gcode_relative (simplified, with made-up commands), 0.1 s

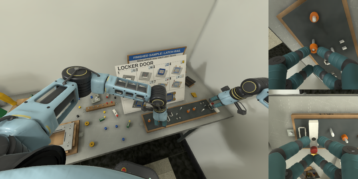R 556 -347 90, 22 13 -97, -49 87 0, 10, tips 18 -12 131, 19 14 131, -19 7 131, -19 -6 131. L 387 -70 60, -1 -26 -97, 100 -2 0, 9, tips 18 13 131, 19 -12 131, -19 -6 130, -19 7 130. Base. Camera 128 17 613, 61 16 -77, 25 -97 0

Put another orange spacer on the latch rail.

T1 G91 G1 X0.0 Y0.0 Z0.0 A0.0 B0.0 C0.0 S0.0
T2 G91 G1 X-0.2 Y1.0 Z-2.5 A0.0 B0.0 C0.0 S0.0
